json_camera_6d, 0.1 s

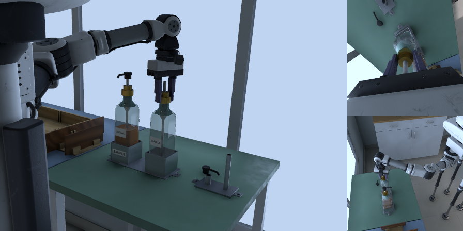R -29 -56 1061, -5 96 28, -76 14 -63, 39. Base. Camera 491, 5 -96 -27
{"arm": {"position": [-0.029, -0.056, 1.061], "rotation": [0.646, 0.242, -0.724, -0.762, 0.141, -0.632], "gripper": 0.039}, "base": [0.000, 0.000, 0.000]}

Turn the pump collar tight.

{"arm": {"position": [-0.030, -0.056, 1.061], "rotation": [0.523, 0.258, -0.812, -0.850, 0.095, -0.518], "gripper": 0.027}, "base": [0.000, 0.000, 0.000]}
